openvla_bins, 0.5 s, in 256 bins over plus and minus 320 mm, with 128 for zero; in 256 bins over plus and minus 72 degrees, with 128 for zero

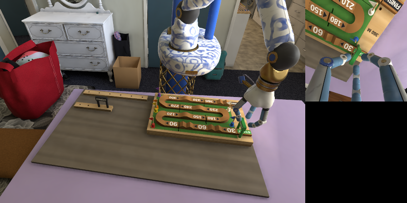R 341 64 669, -6 75 66, 98 15 -9, 30, tips 0 -23 147, 19 12 146, -19 12 147. Base. Camera 594, 0 -76 -65

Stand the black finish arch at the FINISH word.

97 116 129 128 145 141 54 128 128 128 128 128 128 128 128 128 128 128 128
